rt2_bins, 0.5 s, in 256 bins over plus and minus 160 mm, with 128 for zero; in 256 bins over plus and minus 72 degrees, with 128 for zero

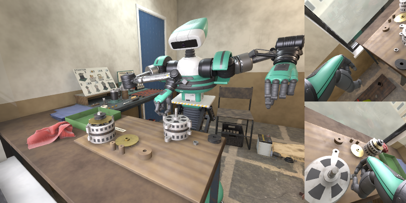R 396 -9 103, -2 6 -100, 87 -49 -5, 2, tips 15 34 106, 19 57 109, 6 45 63, -10 43 56, -22 42 51. L 399 417 221, 0 1 -100, -98 21 0, 19, tips 15 -23 124, 15 -71 125, 6 -44 74, -10 -40 66, -21 -39 60. Base. Camera 1018 360 371, -79 -56 -25, -57 82 -5

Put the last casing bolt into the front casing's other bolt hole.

0 128 128 128 128 128 128 229 128 124 129 127 132 128 128 128 129 128 128 128 128 128 128 128 128 128 128 128 128 204 128 128 128 128 128 128 128 128 128 128 128 128 128 128 128 128 128 128
